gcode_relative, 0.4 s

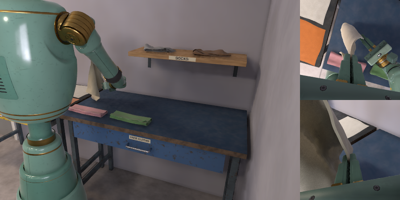R 588 13 896, 42 82 -38, 89 -45 0, 3. L 546 66 1113, 14 1 -99, 11 -99 0, 3. Base. Camera -701 -826 1390, 87 34 -36, 37 -93 2

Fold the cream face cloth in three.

T1 G91 G1 X-6.6 Y-12.0 Z5.8 A-2.4 B-0.2 C0.4 S3.9
T2 G91 G1 X-3.2 Y-0.9 Z-0.4 A0.2 B-1.5 C-4.1 S3.9
